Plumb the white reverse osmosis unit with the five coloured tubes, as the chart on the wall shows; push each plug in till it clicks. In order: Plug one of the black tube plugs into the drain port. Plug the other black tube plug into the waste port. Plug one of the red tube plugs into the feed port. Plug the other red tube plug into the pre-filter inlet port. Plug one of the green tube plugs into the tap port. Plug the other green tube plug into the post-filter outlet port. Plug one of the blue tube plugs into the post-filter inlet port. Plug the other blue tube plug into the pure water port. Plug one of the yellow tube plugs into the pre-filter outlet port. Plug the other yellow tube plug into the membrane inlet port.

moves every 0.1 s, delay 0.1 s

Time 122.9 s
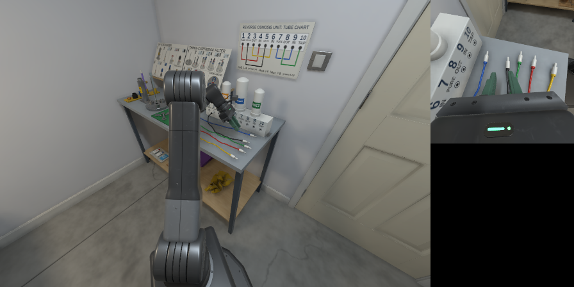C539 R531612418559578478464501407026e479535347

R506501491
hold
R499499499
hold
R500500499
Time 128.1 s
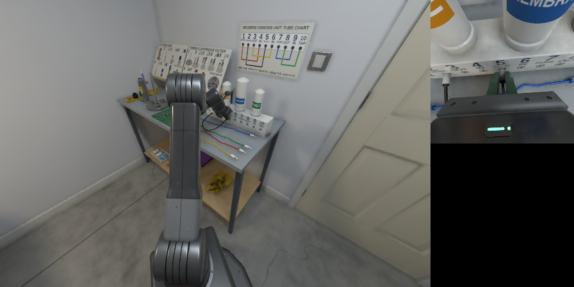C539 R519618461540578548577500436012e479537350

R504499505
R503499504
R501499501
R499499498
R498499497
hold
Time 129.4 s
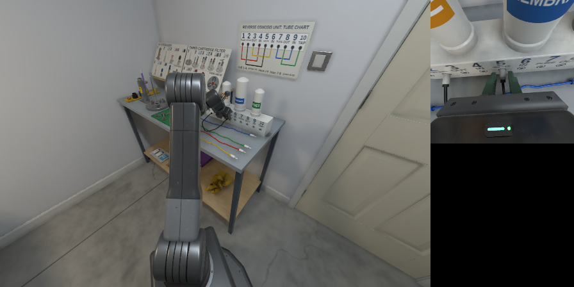C539 R518618461540577550578500437025e479537349

R497493496500499500500
R491485492500497500500
R481478488500492500500
R470476486500483500500
R462480487500475500500
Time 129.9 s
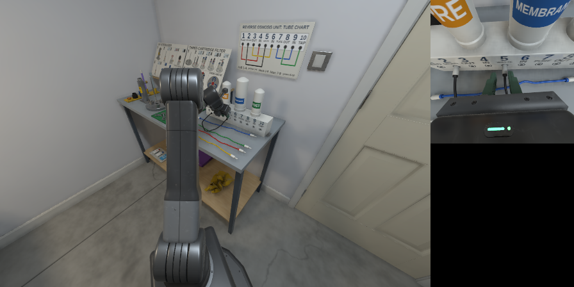C539 R513612457536577553583500444025e478533344

R459487489500471500500
R460494493500469500500
R460498495500467500500
R461500496500467500500
R461501496500467501500
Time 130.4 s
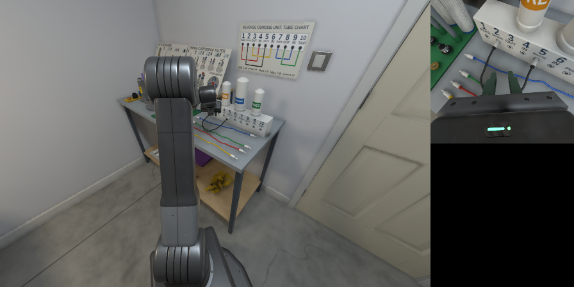C539 R492608453503577564600499496025e475526333

R461503497500467501500
R462504498501466501500
R463505499500466501500
R464506499500467501500
R466506499500469501500
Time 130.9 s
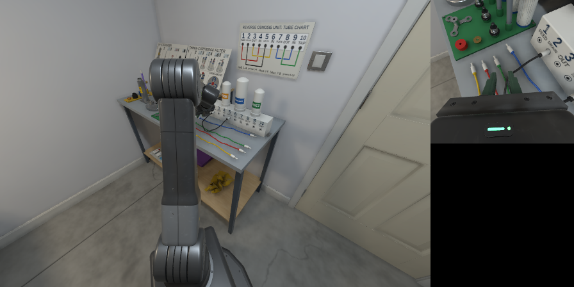C539 R472610453465576555584500554025e477527335

R471505499500473500500
R478505499500479500500
R484504499500485501500
R490502499500490501500
hold
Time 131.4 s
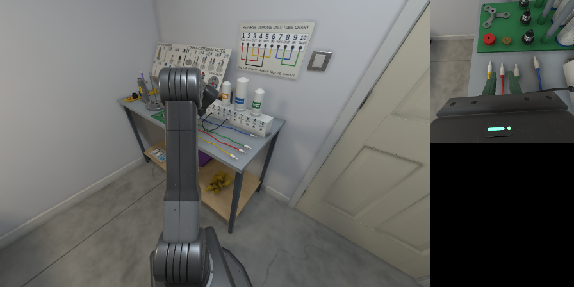C539 R459613453446576537557500582025e477533344

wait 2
R499499499
R499500499
R497504501500502500500
R494510503500504500500
R492517505500505500500
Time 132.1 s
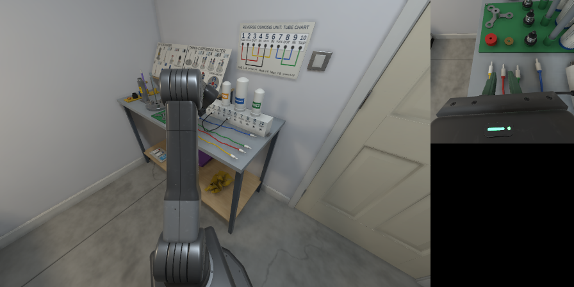C539 R458614453446576537556500583025e477534345

R491521506500506500500
R492521505500506500500
R494519503500504500500
R497515501
R499510500
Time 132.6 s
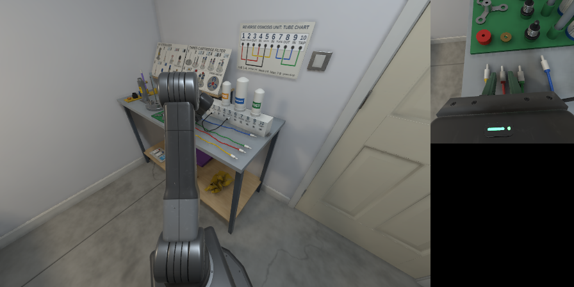C539 R455624456449576541563501578025e474537349

R500505499
R500502499501501499475
hold
R499499499500500500500
hold
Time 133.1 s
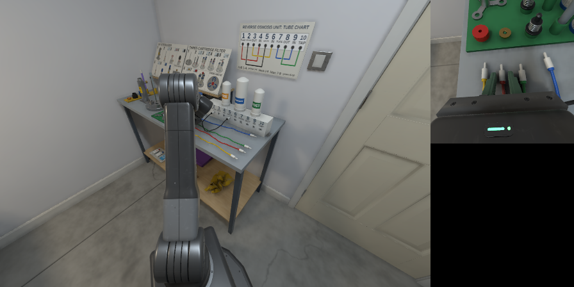C539 R454628456450576542564499577025e474538350

hold
hold
R500497499
R501488500500502500500
R502477502500506500500
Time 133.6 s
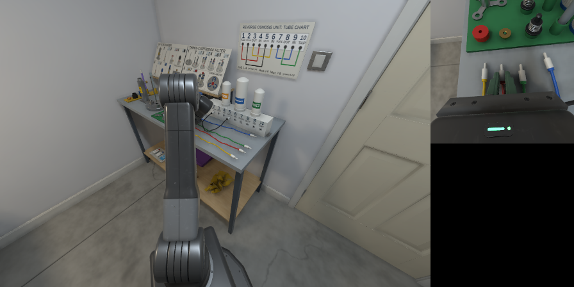C539 R454627456450576542564500577012e474538350

R506468509500512500500
R511466517500517500500
R516473525501522500500
R519483530501525500500
R519491533500526499500
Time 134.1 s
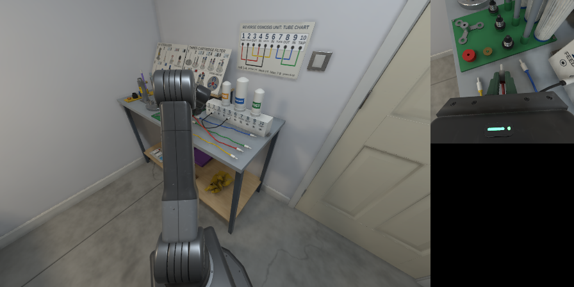C539 R460613465464576554583500555012e472534346

R519494534500526499500
R514497533501526499500
R509497531501527500500
R504500522501528500500
R502502511501528499500
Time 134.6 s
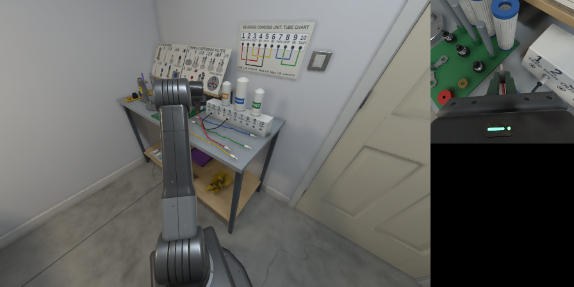C539 R468610483493576564600501510012e468542354

R506504501501527499500
R511505496501527500500
R515507493501528500500
R517507493500527500500
R518507495500524500500
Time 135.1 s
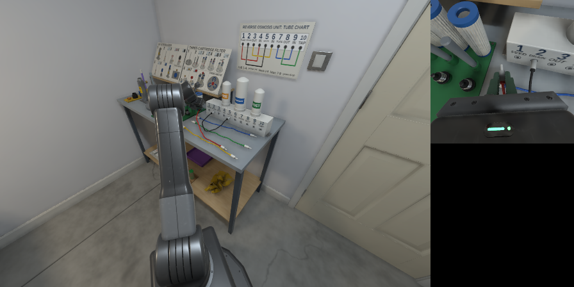C539 R473614483526576560592500460012e461547358

R517508498500520500500
R514508501500514500500
R511507504500508500500
R506504503
R502501500500501499500
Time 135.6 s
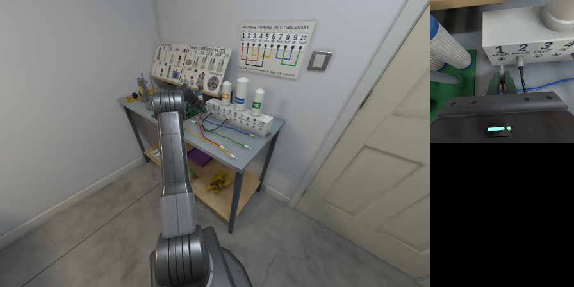C539 R480618483541576551578500437012e460554364

R500498499
hold
R500499500
R503499502
R505500505
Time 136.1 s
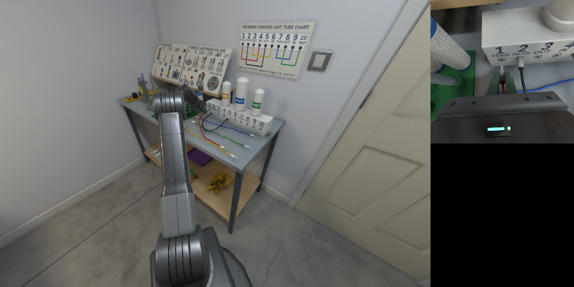C539 R481618484541576551578500437012e460555364

R506500506
R506499506
R506498506
R506498507
R507499508501500500500
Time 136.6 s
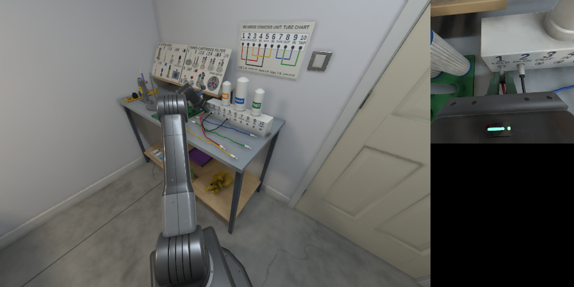C539 R484618487541576550578499437012e461558367

R507499508
R506499507
R506499507
hold
R503499503
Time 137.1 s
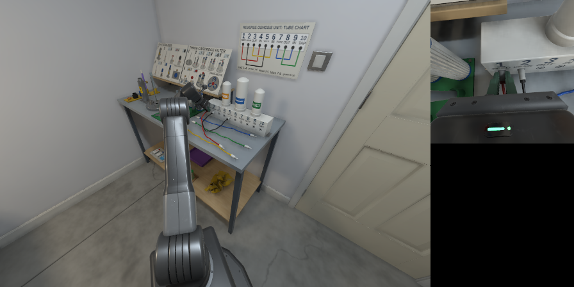C539 R486618490541576550577500437012e462562370

R500499500
R498499497
R498499496
hold
hold
R499499497499501500514
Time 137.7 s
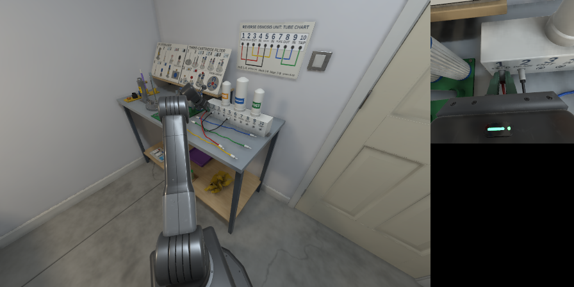C539 R485618489541575551578500437012e462560368

hold
hold
hold
hold
hold
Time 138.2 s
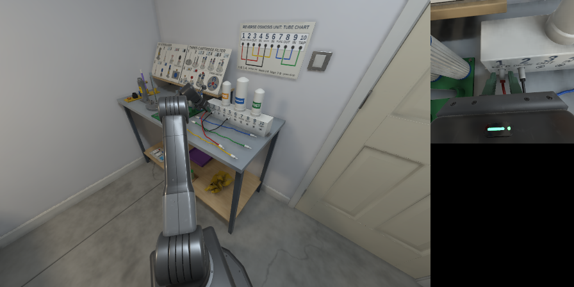C539 R485618488542576551577500437026e462560368

R499497498
R497489492500501500500
R495481483500504500500
R496477469500512500500
R498478458500520500500
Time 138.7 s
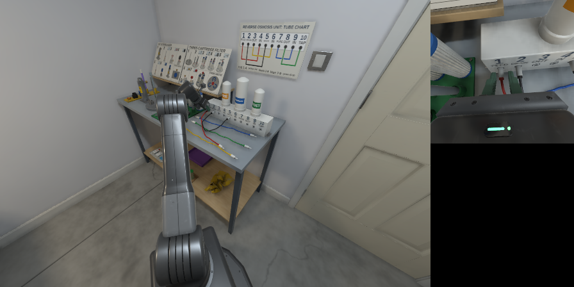C539 R484614485543576549576500435026e461556366

R502483452500525500500
R506490450500528500500
R509496449500530500500
R510498449500530500500
R511500450499531501500
